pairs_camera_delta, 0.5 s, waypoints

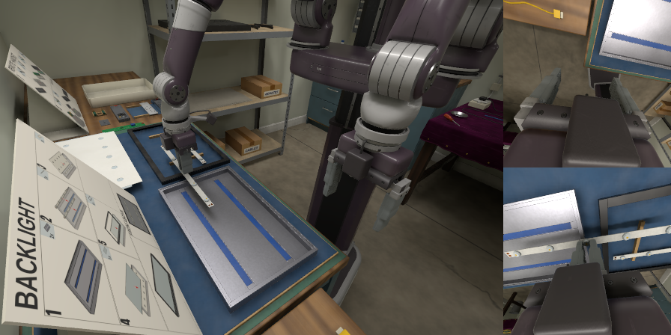R -186 -2 710, -1 79 61, -59 -50 64, 12. L 180 64 442, -4 83 56, -59 -47 66, 94. Base. Camera 1306, 5 -82 -57

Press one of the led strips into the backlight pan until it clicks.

R: position x=+72 y=+86 z=-98 rotation rx=+0.5 ry=-0.4 rz=-0.2 grip=-5 | L: position x=+0 y=+0 z=+0 | base forward=+0 left=+0 turn_left=+0.0
